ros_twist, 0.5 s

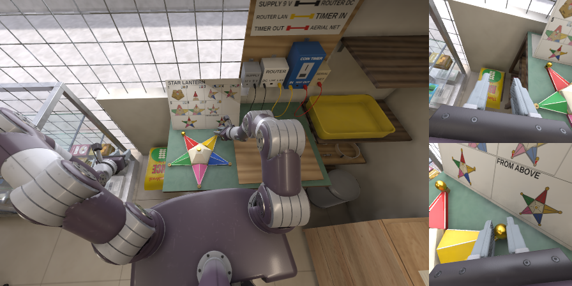R 572 -124 41, 60 46 -66, 61 -79 1, 25. L 418 345 200, 78 -7 -62, -9 -100 0, 40. Base. Camera 9 -10 886, 50 -8 -86, -16 -99 0

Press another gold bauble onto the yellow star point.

right_twist: {linear: {x: 0.000, y: -0.001, z: -0.019}, angular: {x: 0.00, y: 0.00, z: 0.00}}
right_gripper: {position: 0.018}
left_twist: {linear: {x: 0.000, y: 0.000, z: 0.000}, angular: {x: 0.00, y: 0.00, z: 0.00}}
left_gripper: {position: 0.040}
cmd_vel: {linear: {x: 0.000, y: 0.000}, angular: {z: 0.000}}
